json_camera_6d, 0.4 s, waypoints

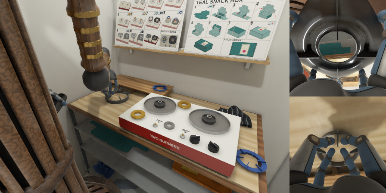R -264 -29 1079, 1 88 47, 0 -47 88, 30, tips 0 -25 179, 25 0 179, 0 25 179, -25 0 179. L -558 63 787, 13 81 57, -99 14 2, 195, tips 0 126 167, 127 0 167, 0 -127 167, -127 0 167. Base. Camera 1362, -1 -88 -47
{"right": {"position": [-0.264, -0.029, 1.079], "rotation": [-1.000, 0.009, 0.002, -0.002, -0.469, 0.883], "gripper": 0.030, "thumb": [0.000, -0.025, 0.179], "index": [0.025, 0.000, 0.179], "middle": [0.000, 0.025, 0.179], "ring": [-0.025, 0.000, 0.179]}, "left": {"position": [-0.558, 0.063, 0.787], "rotation": [0.067, 0.570, -0.819, -0.989, 0.144, 0.019], "gripper": 0.195, "thumb": [0.000, 0.126, 0.167], "index": [0.127, 0.000, 0.167], "middle": [0.000, -0.127, 0.167], "ring": [-0.127, 0.000, 0.167]}, "base": [0.000, 0.000, 0.000]}

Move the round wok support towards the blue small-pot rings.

{"right": {"position": [-0.264, -0.007, 1.092], "rotation": [-1.000, 0.006, 0.001, -0.002, -0.463, 0.886], "gripper": 0.031, "thumb": [0.000, -0.026, 0.179], "index": [0.025, 0.000, 0.179], "middle": [0.000, 0.025, 0.179], "ring": [-0.025, 0.000, 0.179]}, "left": {"position": [-0.558, 0.062, 0.787], "rotation": [0.067, 0.572, -0.818, -0.990, 0.143, 0.019], "gripper": 0.195, "thumb": [-0.006, 0.084, 0.178], "index": [0.060, -0.001, 0.180], "middle": [0.001, -0.062, 0.180], "ring": [-0.063, -0.001, 0.179]}, "base": [0.000, 0.000, 0.000]}
